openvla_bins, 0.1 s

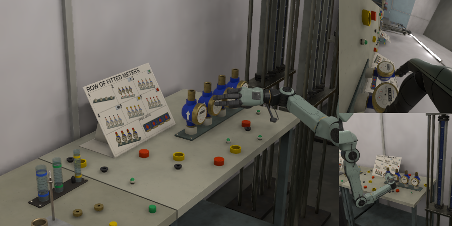R 239 -41 2338, -84 12 53, -55 -14 -83, 113, tips 19 -11 148, 30 119 151, 8 125 150, -13 49 80. Base. Camera 941, 0 -93 -37

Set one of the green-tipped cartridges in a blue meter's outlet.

128 130 125 123 135 122 211 128 131 128 129 125 128 128 125 128 128 128 128 128 128 128
